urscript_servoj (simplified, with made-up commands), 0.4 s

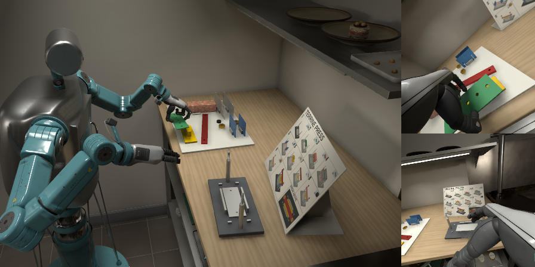R joints -4 71 43 132 92 -66 66, 420 -302 270, 20 74 -65, 97 -26 0, 96, tips 15 -12 123, 24 105 124, 6 106 125. L joints 41 35 -20 124 25 -109 45, 497 270 89, 0 0 -100, -97 -25 0, 32, tips 15 -14 111, 16 -79 111, 6 -45 63. Torso joints 287. Base. Camera 471 -1258 893, 7 87 -50, 100 -9 0
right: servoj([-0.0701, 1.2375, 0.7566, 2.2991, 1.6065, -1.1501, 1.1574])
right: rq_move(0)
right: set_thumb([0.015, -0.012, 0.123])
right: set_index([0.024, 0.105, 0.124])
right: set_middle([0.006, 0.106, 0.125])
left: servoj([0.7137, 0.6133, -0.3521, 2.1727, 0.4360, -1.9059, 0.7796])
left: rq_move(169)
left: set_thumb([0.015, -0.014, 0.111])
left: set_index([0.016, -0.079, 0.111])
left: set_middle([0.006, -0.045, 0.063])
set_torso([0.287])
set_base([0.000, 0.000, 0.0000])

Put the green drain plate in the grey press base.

right: servoj([-0.0691, 1.2379, 0.7576, 2.2994, 1.6078, -1.1505, 1.1583])
left: servoj([0.8410, 0.5410, -0.5367, 2.1821, 0.4017, -2.0056, 0.9294])
left: rq_move(210)
left: set_thumb([0.016, -0.025, 0.109])
left: set_index([0.017, -0.068, 0.108])
